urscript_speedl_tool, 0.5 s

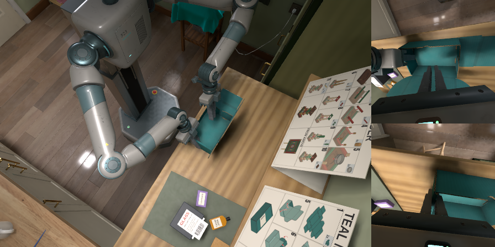R 55 1122 313, 40 87 -27, 53 2 85, 8. L 122 1022 434, 13 92 -38, 52 26 81, 10. Base. Camera 2053, -1 93 36, 100 1 0

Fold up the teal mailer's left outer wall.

speedl(in_tool([0.000, 0.000, 0.000, 0.00, 0.00, 0.00]), a=5) # right
rq_move(255) # right
speedl(in_tool([-0.034, -0.188, 0.103, 0.35, 0.32, -0.08]), a=5) # left
rq_move(255) # left
set_base([0.000, 0.000, 0.000])
